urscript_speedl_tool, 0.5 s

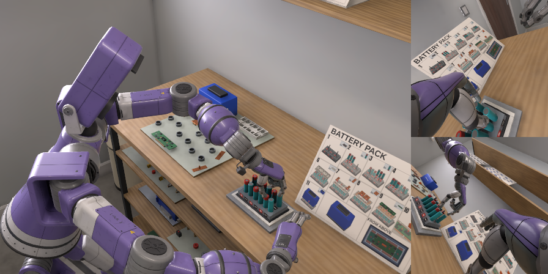R 222 954 861, 52 68 52, 15 -68 72, 96, tips 15 -12 123, 21 106 124, 4 106 125, -13 107 122. L 183 994 1089, 4 100 0, -100 4 -1, 20, tips 15 -23 125, 15 -72 125, 6 -43 73, -10 -40 66. Base. Camera 1105, -2 57 82, 100 3 0

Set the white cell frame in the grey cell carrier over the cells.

speedl(in_tool([0.000, 0.000, 0.000, 0.00, 0.00, 0.00]), a=5) # right
rq_move(0) # right
set_thumb([0.000, 0.000, 0.000]) # right
set_index([0.000, 0.000, 0.000]) # right
set_middle([0.000, 0.000, 0.000]) # right
set_ring([0.000, 0.000, 0.000]) # right
speedl(in_tool([-0.173, 0.004, -0.034, 0.00, -0.01, -0.17]), a=5) # left
rq_move(93) # left
set_thumb([0.000, 0.048, 0.000]) # left
set_index([0.000, -0.047, 0.000]) # left
set_middle([0.000, 0.000, 0.000]) # left
set_ring([0.000, 0.000, 0.000]) # left
set_base([0.000, 0.000, 0.000])
